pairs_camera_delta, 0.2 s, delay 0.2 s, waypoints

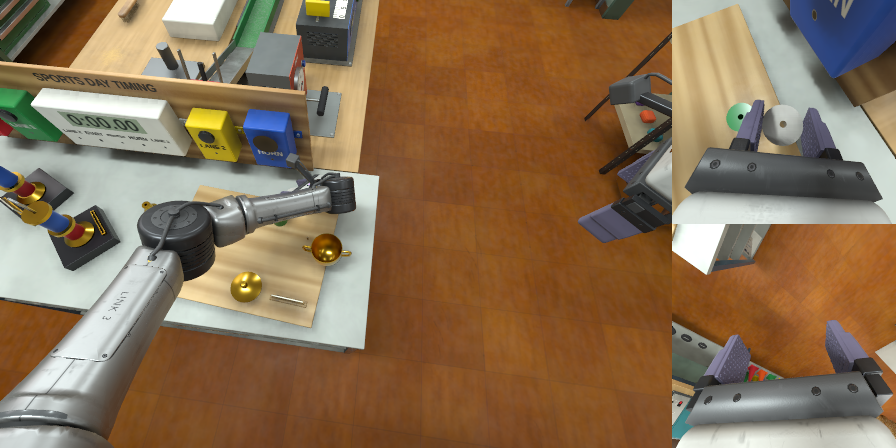R 357 -28 377, -5 36 93, 74 -62 28, 94. L -108 -83 791, -66 -11 74, 65 -59 49, 47. Base. Camera 1625, 0 -42 -91

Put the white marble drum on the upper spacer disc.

R: position x=-2 y=-1 z=+1 rotation rx=+0.2 ry=-0.1 rz=-0.4 | L: position x=-90 y=+6 z=-36 rotation rx=-1.0 ry=-0.1 rz=-0.5 grip=-10 | base forward=+0 left=+0 turn_left=+0.0
